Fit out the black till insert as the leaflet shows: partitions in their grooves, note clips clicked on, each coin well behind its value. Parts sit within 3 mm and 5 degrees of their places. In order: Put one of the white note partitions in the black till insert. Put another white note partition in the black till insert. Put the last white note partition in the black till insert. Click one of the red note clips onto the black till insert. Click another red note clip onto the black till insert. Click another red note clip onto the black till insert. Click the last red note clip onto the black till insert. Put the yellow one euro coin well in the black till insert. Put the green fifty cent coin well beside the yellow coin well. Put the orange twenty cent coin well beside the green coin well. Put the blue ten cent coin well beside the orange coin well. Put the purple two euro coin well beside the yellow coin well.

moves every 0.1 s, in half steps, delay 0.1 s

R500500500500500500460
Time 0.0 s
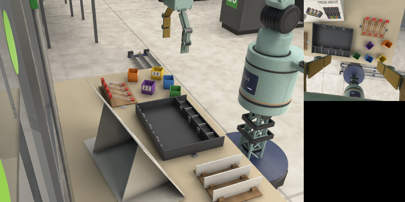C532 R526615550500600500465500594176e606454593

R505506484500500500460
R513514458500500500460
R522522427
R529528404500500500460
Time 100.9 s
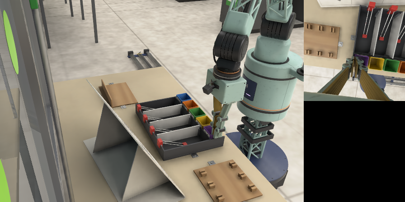C532 R563668470500600500465500594002e603492532

R499502498500500500512
hold
hold
hold
hold
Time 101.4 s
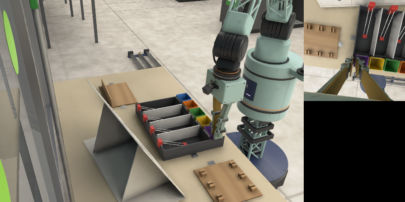C532 R563669469501600500466500594016e603492532

hold
R500496500
R500480500
R500458500500500500540
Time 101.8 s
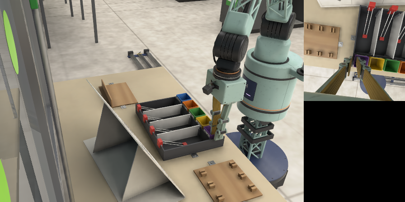C532 R563668469500600500465500594018e603492532

R501432502500500500540
R500418500500500500540
R500410500500500500540
R500414500502500499540
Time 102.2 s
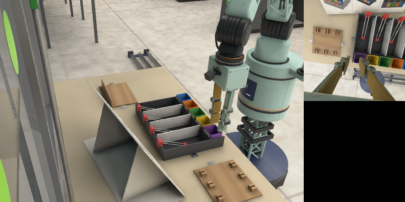C532 R563654470500600499465501594048e607486538

R500430500502500499540
R500450500502500499540
R500476500502500499540
hold
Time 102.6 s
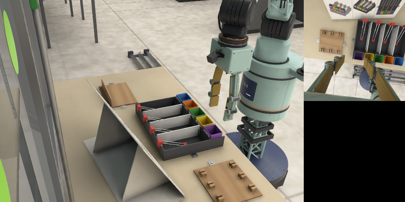C532 R563640470500600500465500594091e612479545

hold
hold
hold
hold
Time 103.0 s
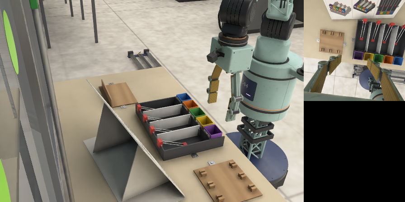C532 R563640470500600500465500594110e612479545

hold
hold
hold
hold
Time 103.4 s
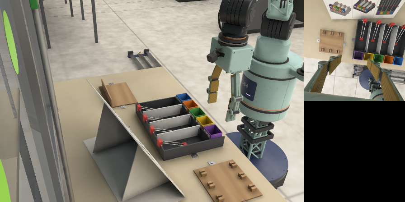C532 R563640470500600500465500594110e612479545

hold
hold
hold
hold
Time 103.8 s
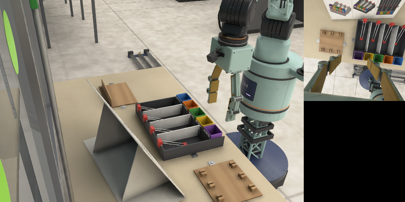C532 R563640470500600500465500594110e612479545

done
